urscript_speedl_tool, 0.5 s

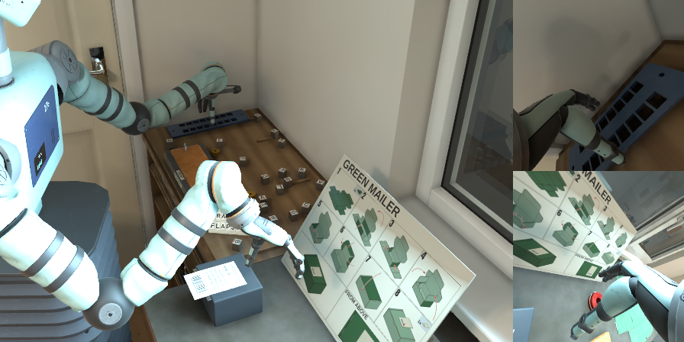R 31 757 824, 2 100 -10, 95 -5 -29, 81, tips 13 -10 103, 18 89 104, 3 90 105. L -162 884 1681, -3 100 -1, 41 0 -91, 81, tips 13 9 104, 20 -87 105, 5 -88 105. Base. Camera 933, 0 55 84, 100 0 0

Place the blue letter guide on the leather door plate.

speedl(in_tool([0.000, 0.000, 0.000, 0.00, 0.00, 0.00]), a=5) # right
rq_move(0) # right
set_thumb([0.000, 0.000, 0.000]) # right
set_index([0.000, 0.000, 0.000]) # right
set_middle([0.000, 0.000, 0.000]) # right
speedl(in_tool([0.005, 0.002, 0.038, -0.01, 0.01, 0.03]), a=5) # left
rq_move(0) # left
set_thumb([0.000, 0.000, 0.000]) # left
set_index([0.000, 0.000, 0.000]) # left
set_middle([0.000, 0.000, 0.000]) # left
set_base([0.000, 0.000, 0.000])
